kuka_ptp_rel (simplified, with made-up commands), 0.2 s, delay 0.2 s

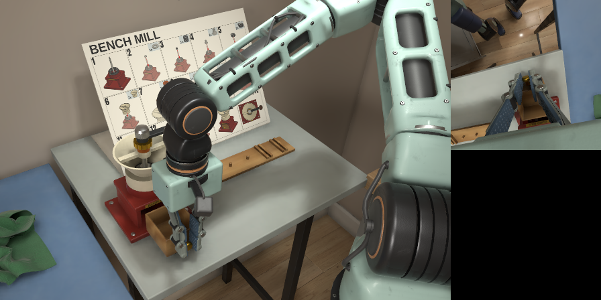R joints -109 -60 -96 135 -72 65 -95, 360 -28 58, 0 0 -100, 44 90 0, 16. Torso joints 425. Base. Camera 82 413 679, 34 -71 -62, -88 -47 5

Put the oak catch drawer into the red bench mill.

PTP_REL {A1 -0.39, A2 -0.43, A3 -0.63, A4 -1.66, A5 0.01, A6 0.31, A7 -1.36}
GRIP(9.2)
